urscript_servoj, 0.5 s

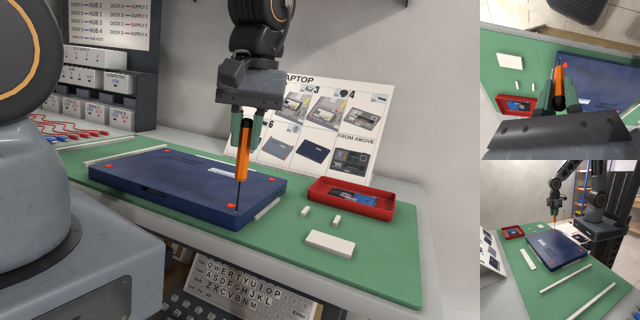R joints 7 5 131 0 44 -38, 381 -37 159, 0 0 -100, -53 85 0, 18. Torso joints 540. Base. Camera -9 -317 257, 78 57 -27, 61 -78 12
servoj([0.1153, 0.0817, 2.2870, -0.0017, 0.7705, -0.6715])
rq_move(207)
set_torso([0.540])
set_base([0.000, 0.000, 0.0000])

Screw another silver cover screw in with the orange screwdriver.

servoj([0.1345, 0.0874, 2.2912, 0.0036, 0.7577, 0.5218])
rq_move(232)
set_base([0.000, 0.000, -0.0001])
